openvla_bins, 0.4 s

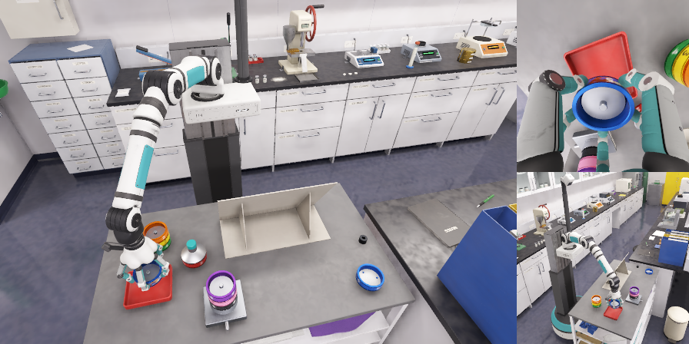R -355 323 936, 2 79 61, 87 -32 38, 82, tips 0 -49 146, 47 -15 146, 29 40 146, -29 39 146, -46 -15 146. Base. Camera 943, -1 -77 -64

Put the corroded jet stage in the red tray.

115 143 143 127 125 125 108 128 128 128 128 129 128 128 128 128 128 128 128 128 129 128 128 128 128
